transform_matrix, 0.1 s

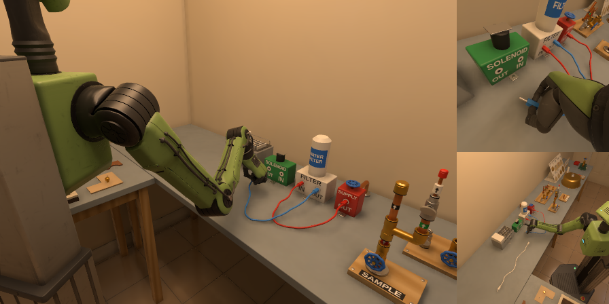R 544 -356 34, 29 25 -92, -14 -94 -30, 3, tips 18 33 107, 19 57 108, 7 45 63, -10 42 56. Base. Camera -377 -497 567, 89 24 -40, 26 -97 0
matrix: 0.949 -0.136 0.286 0.544 -0.212 -0.944 0.254 -0.356 0.235 -0.302 -0.924 0.034; gripper: 0.003; thumb: 0.018 0.033 0.107; index: 0.019 0.057 0.108; middle: 0.007 0.045 0.063; ring: -0.010 0.042 0.056
base: 0.000 0.000 0.000

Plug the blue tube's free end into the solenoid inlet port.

matrix: 0.897 -0.297 0.326 0.550 -0.373 -0.906 0.201 -0.387 0.235 -0.302 -0.924 0.038; gripper: 0.000; thumb: 0.019 0.039 0.103; index: 0.020 0.051 0.105; middle: 0.007 0.045 0.064
